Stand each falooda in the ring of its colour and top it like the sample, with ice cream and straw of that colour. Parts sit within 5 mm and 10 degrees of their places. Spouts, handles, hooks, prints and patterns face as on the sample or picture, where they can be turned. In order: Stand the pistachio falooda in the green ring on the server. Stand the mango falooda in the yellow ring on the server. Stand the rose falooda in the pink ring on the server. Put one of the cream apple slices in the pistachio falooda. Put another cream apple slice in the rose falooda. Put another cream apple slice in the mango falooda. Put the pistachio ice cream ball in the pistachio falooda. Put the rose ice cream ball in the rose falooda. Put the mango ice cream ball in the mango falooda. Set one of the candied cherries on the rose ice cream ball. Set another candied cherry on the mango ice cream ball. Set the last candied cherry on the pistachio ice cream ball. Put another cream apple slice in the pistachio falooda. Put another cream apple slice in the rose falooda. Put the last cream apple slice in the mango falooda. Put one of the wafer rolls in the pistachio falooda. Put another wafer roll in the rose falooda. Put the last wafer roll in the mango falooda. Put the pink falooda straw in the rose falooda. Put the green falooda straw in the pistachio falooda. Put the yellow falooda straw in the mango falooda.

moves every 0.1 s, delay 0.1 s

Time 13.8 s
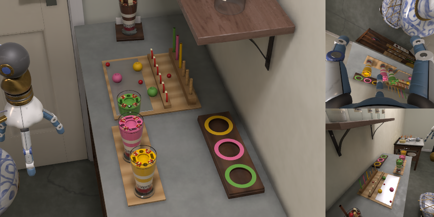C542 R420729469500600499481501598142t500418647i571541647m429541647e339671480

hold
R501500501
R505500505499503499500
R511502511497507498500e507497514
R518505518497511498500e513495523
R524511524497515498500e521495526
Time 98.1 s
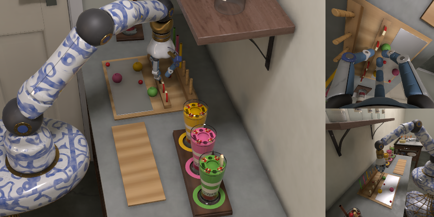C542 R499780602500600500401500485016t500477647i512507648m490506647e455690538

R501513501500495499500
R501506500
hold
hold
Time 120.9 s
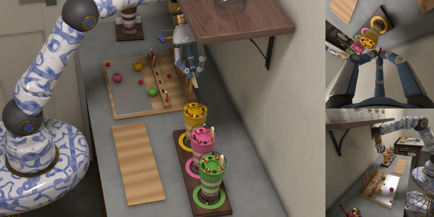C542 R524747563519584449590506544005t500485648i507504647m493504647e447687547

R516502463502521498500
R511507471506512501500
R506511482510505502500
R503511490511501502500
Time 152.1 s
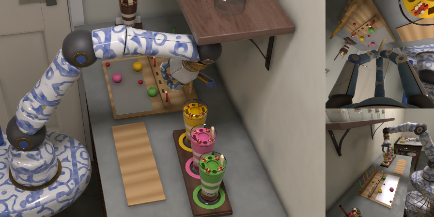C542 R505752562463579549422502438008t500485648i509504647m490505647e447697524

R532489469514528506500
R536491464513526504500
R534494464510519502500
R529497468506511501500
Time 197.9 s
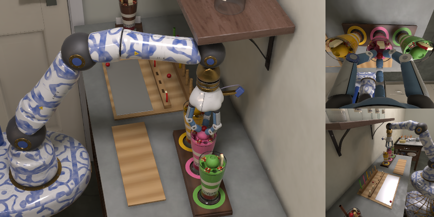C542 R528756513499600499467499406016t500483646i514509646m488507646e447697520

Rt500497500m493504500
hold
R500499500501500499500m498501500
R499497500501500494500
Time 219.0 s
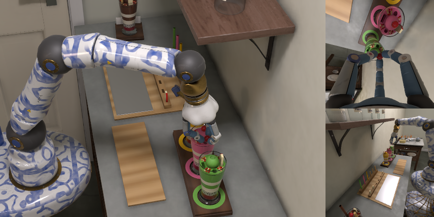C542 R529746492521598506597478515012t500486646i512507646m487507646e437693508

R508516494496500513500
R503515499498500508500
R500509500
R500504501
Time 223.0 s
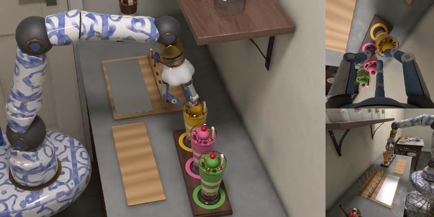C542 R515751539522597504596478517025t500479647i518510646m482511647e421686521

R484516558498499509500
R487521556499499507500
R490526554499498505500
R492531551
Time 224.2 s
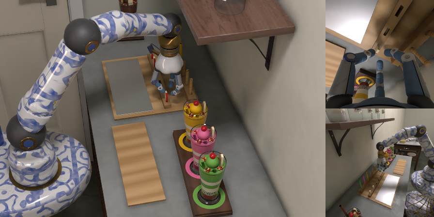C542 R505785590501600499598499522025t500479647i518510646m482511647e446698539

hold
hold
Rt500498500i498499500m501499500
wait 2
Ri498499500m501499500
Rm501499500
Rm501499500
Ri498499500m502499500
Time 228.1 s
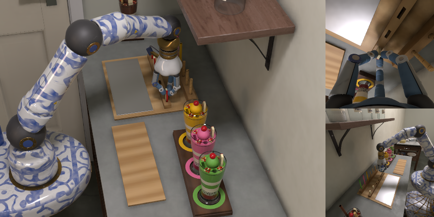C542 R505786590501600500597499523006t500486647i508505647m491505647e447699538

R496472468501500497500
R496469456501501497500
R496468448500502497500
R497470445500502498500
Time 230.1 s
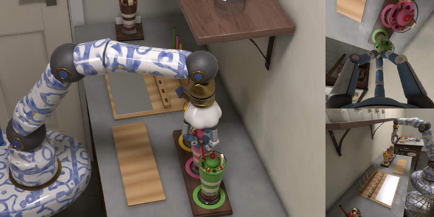C542 R526746487506600501599494511006t500486648i508505648m491504646e445697506

R501507500
R501505501
hold
R500500501500500500500
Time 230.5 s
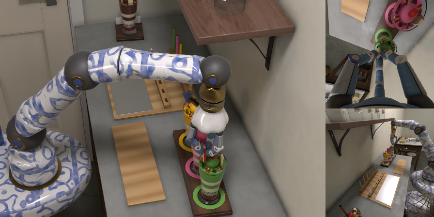C542 R527749486498600498599502511006t500486648i508505648m491504646e450701506

hold
R500500500
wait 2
R500503499502499500500
R500505499505497501500
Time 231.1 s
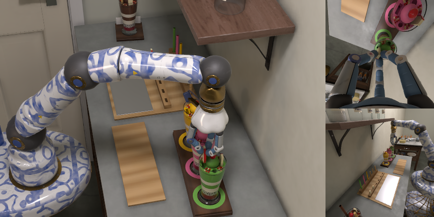C542 R527750486498600499599502512006t500486648i508505648m491504646e450701506

R500506499506496501500
R500506499505497500500
R499505500504498500500
R499503500502498501500
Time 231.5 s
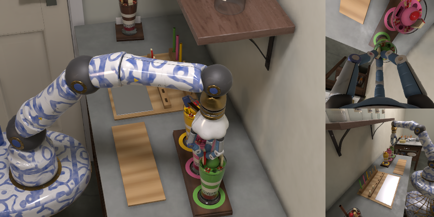C542 R527752486497600506599501516006t500486648i508505648m491504646e451702503

R500501499
hold
hold
hold
hold
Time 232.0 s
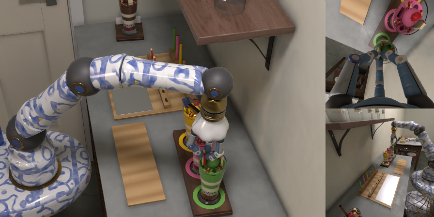C542 R527753486496600507598502518006t500486648i508505648m491504646e452703503

R500502500
R500503500
R500504500
R500504500
hold
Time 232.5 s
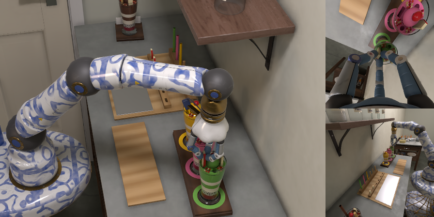C542 R527754486496600507598502518006t500486648i508505648m491504646e452703503

R500501500
hold
hold
hold
R499503501
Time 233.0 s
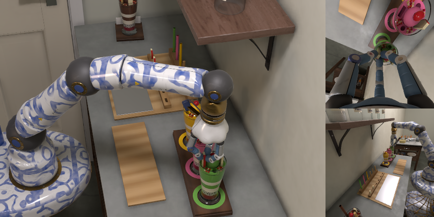C542 R527755486496600507598502518006t500486648i508505648m491504646e452703503

R499506501
hold
R500501500
hold
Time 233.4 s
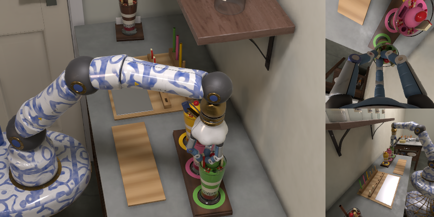C542 R527757486496600507598502518006t500486648i508505648m491504646e451702503

hold
Rt500497500i499500500m498501500
Ri499500500
Ri500499500
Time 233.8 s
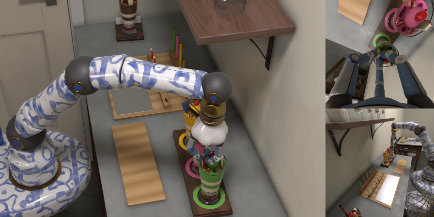C542 R527757486496600507598502518008t500484648i508505648m491505646e451702503

Rt500497500i501500500
hold
Rt500497500
Rt500497500i501501500
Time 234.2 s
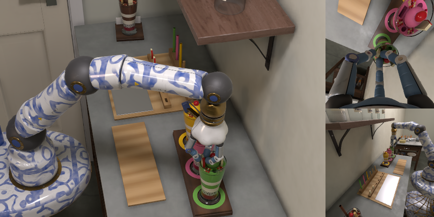C542 R527757486496600507598502518011t500481648i509505648m490505646e451702503

Rt500497499i502501500
hold
Rt500498499i501501500
hold
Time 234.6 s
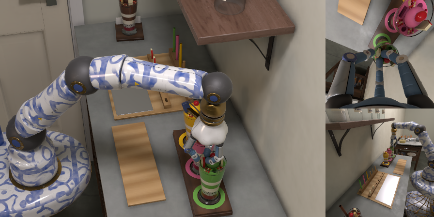C542 R527757486496600507598502518014t500478647i510505648m490505646e451702503

hold
R500493500500500499500i500500499
R500486501501500497500
R497486505502500492500
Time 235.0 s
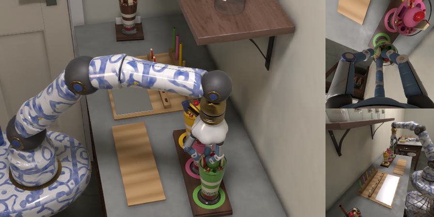C542 R527755486498600507598501518015t500477647i510506647m490505646e451702503

R493489512503500488500m500501501
R485490527503500487500
R480491541502500490500
R478493552500500494500
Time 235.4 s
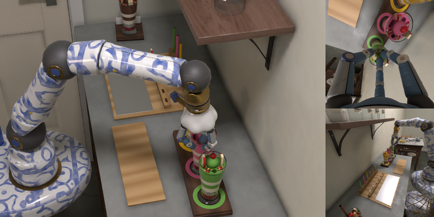C542 R523750495514598511597484518015t500477646i510506647m489506647e438693507

R478496555
R478500558499500501500
R480503559499500503500
R483506560499499503500
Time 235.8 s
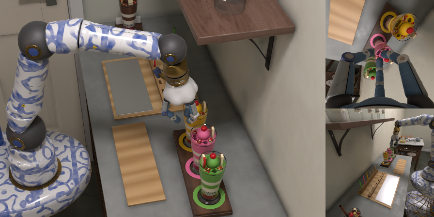C542 R514749519517598510597481518015t500477646i510506647m489506647e423686517

R485509559499499503500
R487512560499500502500
R490515560499500501500
R492516560499499501500
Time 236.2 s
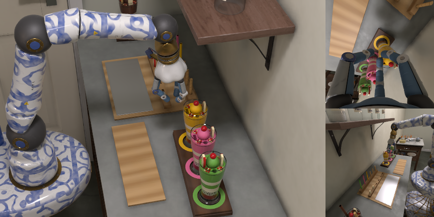C542 R508754546514599508597485518015t500477646i510506647m489506647e420685522

R492516559499499501500
R491515560e518506509
R489514560499500500500
R489514559499500501500
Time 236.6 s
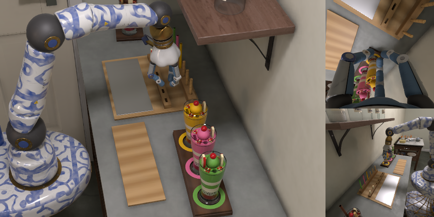C542 R504761573513599506597486519015t500477646i510506647m489506647e426687526

R489515560499499501500
R490516559499499501500
R491517559499500501500
R492519559499500501500
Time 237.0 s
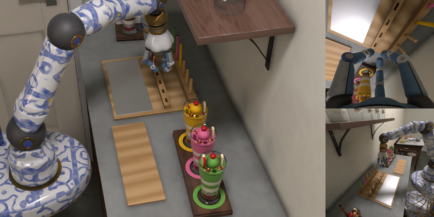C542 R500768599511599503597488520015t500477646i510506647m489506647e437693536

R493520559500499501500
R493521558500499502500
R494521556500500503500
R496519549499500504500
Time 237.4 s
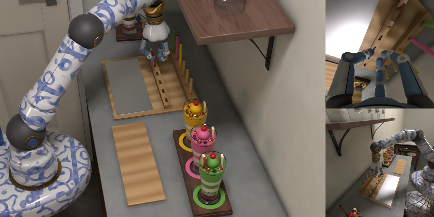C542 R496777625508600501597492521015t500477646i510506647m489506647e447704553

R498516537499500504500
R498513522500500504500
R499510510
R500506503501500501500
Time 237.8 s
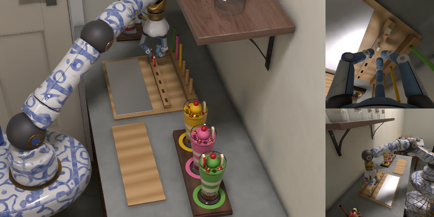C542 R495784639502600499598498521015t500477646i510506647m489506647e451719569

R500503501
hold
R500500499
hold
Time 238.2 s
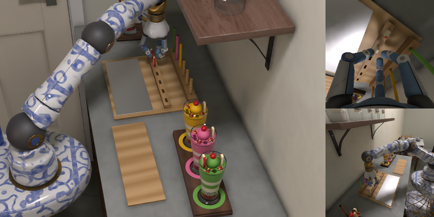C542 R495785640502600500598499521015t500477646i510506647m489506647e452721570

hold
hold
R499505499500498500500
R498510499500497500500
R498511500500498500500
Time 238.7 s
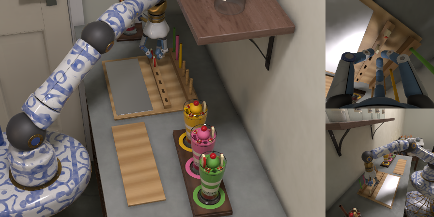C542 R495786639502600500598499522015t500477646i510506647m489506647e452720569

R498509500
R499505500
R500502499
hold
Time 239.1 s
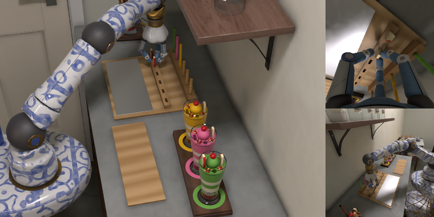C542 R494790639502600500597499524015t500477646i510506647m489506647e452720569

hold
Rt500502501i498499500m502499500
Rt500503500
Rt500503500
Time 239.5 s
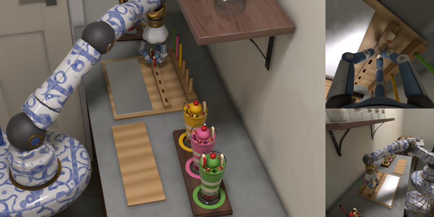C542 R494790639502600500597499524014t500478647i510505647m490506647e452720569

Rt500503500
Rt500503500
Rt500503500
Rt500503500
Rt500504500
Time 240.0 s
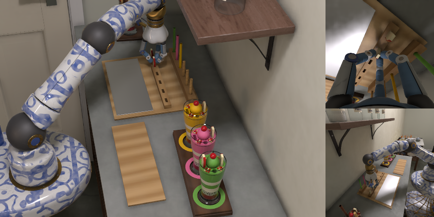C542 R494790639502600500597499524009t500482647i508505647m491505647e452720569

Rt500504500
Rt500505499
Rt500505499
Rt500505499m500498499
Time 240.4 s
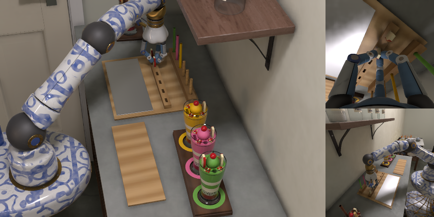C542 R494790639501600500597499524007t500486647i508505647m491506647e452720569

Rt500498499m497499500
Rt500498499m496498500
hold
Rt500498500
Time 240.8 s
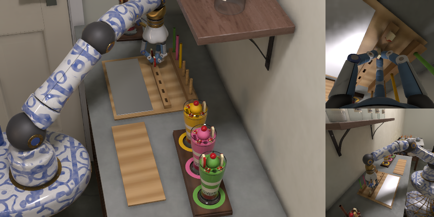C542 R494790639501600500597499524008t500485647i508506647m490505647e452720569

Rt500497500m501501500
hold
Rt500497500
Rt500497500i501501500
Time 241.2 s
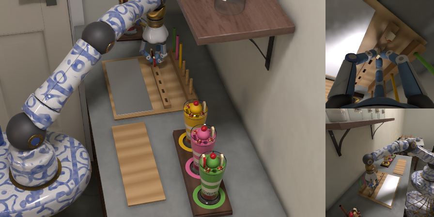C542 R494790639501600500597499524011t500482647i508505647m488505647e452720569

Rt500496500
hold
Ri501500500
Ri501500500
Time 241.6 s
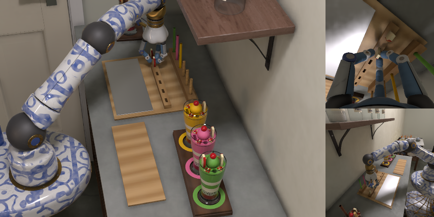C542 R494790639502600500597499524014t500478647i509506647m489506647e452720569

hold
hold
R500500501
hold
R500500501
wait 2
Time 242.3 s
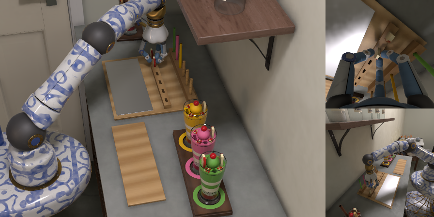C542 R494790640502600500597499524015t500477647i510506647m489506647e452721569

hold
Rt500503500i499499500m502499500
hold
Rt500503500
Rt500503500
Rt500503500i499500500
Rt500503500
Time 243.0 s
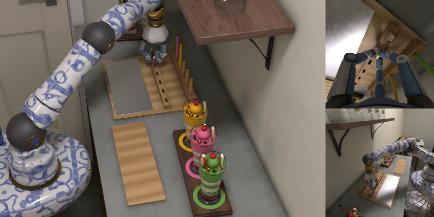C542 R494790640502600500597499524011t500481646i509505647m491505647e452721569

Rt500503500
Rt500503500
Rt500504500
hold
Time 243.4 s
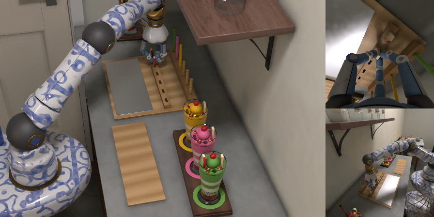C542 R494790640502600500597499524008t500484647i508505647m491505647e452721569

Rt500503500m501500499
Rt500504499i500498499
R500498500t500504499
R500491500i501497499
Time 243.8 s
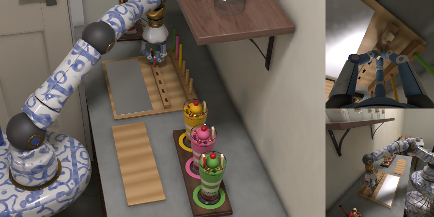C542 R494790640501600500597499524007t500486647i508506647m491506647e452721569

R500484499i501496499m500498499
R500484495i500496499m501497499
R500487488501500500500
R502487475502500501500
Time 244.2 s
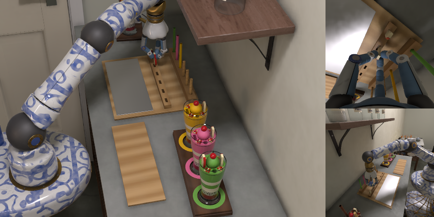C542 R494785639502600500597498524007t500487647i509505647m492506646e451719569

R503484462502500501500
R504481451503500501500e495467454
R504479444504501502500
R506479441505501502500
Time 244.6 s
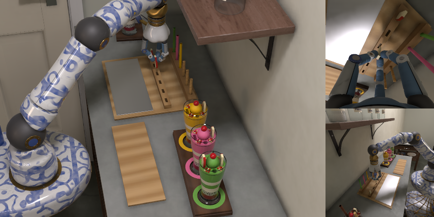C542 R495778624501600504597498524006t500487647i509505647m492506646e450707554

R507479442505501503500
R509478442506501503500
R511478442506501503500
R509478442506501502500
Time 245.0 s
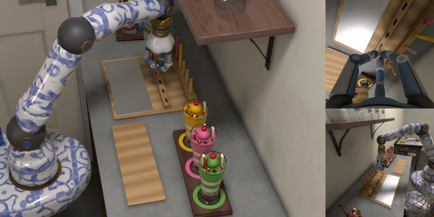C542 R498769598498599513598499522006t500487647i509505647m492506646e441695534

R506478442505500502500
R505479442505500503500
R507481442505501503500
R510483441505501502500
